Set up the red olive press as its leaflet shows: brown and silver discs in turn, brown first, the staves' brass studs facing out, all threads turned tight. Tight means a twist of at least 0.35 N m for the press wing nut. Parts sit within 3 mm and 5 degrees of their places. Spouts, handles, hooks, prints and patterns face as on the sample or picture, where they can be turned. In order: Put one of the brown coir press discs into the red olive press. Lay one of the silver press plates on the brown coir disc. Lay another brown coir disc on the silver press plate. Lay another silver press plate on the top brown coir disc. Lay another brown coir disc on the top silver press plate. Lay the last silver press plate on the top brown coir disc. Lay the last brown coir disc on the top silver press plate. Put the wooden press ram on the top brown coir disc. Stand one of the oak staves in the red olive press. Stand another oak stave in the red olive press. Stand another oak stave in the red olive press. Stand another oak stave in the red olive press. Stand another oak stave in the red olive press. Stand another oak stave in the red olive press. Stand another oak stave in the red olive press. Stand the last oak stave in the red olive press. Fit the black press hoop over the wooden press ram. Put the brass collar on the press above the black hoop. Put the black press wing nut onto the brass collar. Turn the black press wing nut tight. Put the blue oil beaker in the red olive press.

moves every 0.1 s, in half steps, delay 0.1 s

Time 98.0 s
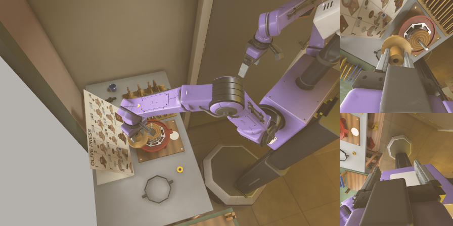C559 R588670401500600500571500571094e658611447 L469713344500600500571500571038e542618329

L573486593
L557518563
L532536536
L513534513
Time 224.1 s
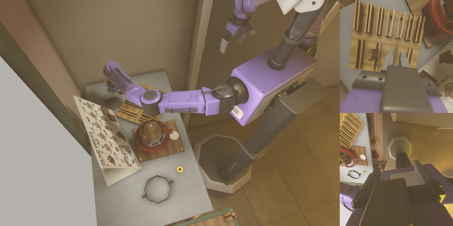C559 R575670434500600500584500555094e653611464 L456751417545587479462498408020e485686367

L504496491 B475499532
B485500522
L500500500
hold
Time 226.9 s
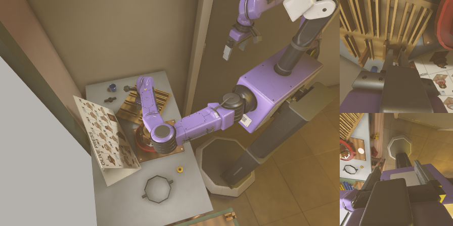C559 R576669424500600500580500560094e652611460 L463753406474596508464498407020e498680324

L510500515517504546500
L511500514517504546500
L512498516516504547500
L512498516518504548500
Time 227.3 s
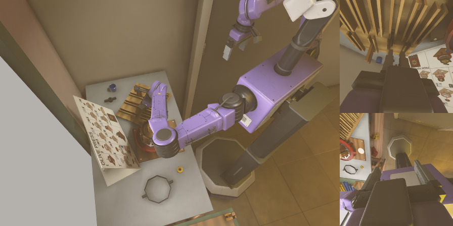C559 R576669424500600500580500560094e652611460 L465753409450585518463497407020e500680320

L512498516517504549500
L514498515518504548500
L514500515517504546500
L512508511514504536500
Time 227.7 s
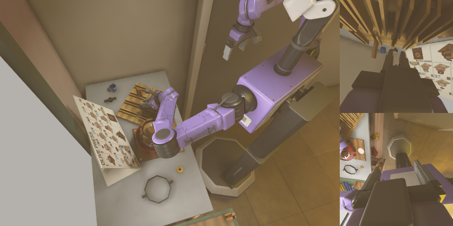C559 R576669424500600500580500560094e652611460 L467753411429566526462496408020e500682320

L508514509510502527500
L503514505
hold
hold
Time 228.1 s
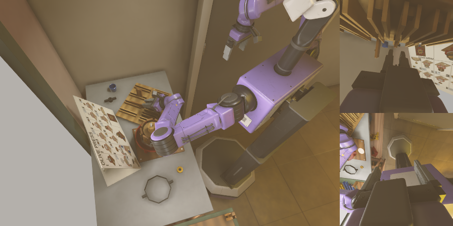C559 R576669424500600500580500560094e652611460 L468755413421553531461496408020e499685324

hold
hold
L497508502
L492518505
L488526507
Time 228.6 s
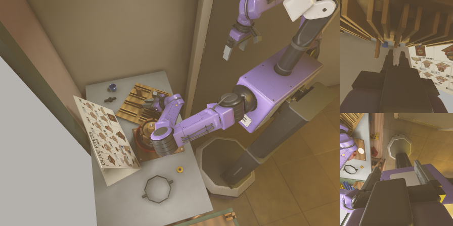C559 R576669424500600500580500560094e652611460 L468756413421553531461496408020e498685324

L484528508
L485526507e499518510
L489522505e500516507
L494514502
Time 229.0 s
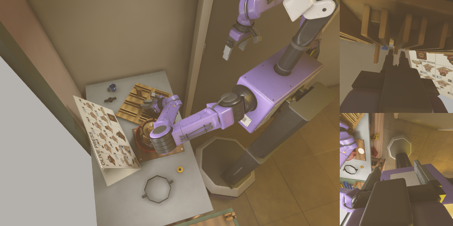C559 R576669424500600500580500560094e652611460 L465760414421553530462496408020e498687326

hold
hold
L500500500501500502480
hold
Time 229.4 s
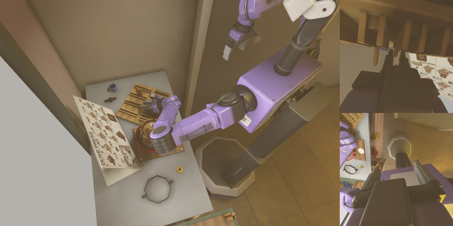C559 R576669424500600500580500560094e652611460 L465761414421553531461496408020e498688327

hold
hold
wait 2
L500486500
L500472500
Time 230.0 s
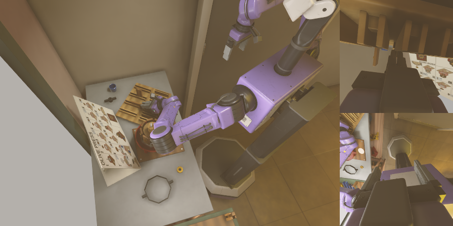C559 R576669424500600500580500560094e652611460 L465761414420552531462496408008e498689327

L499460503
L501460502
L498470501
L500484500
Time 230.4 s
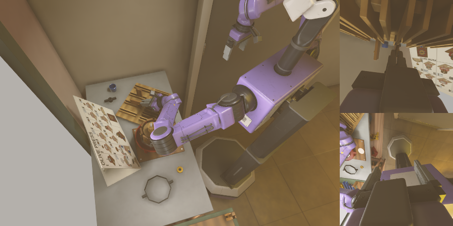C559 R576669424500600500580500560094e652611460 L465756415421552531462496408008e498687325

hold
hold
hold
L501486497499500498500
L503470493500498496500
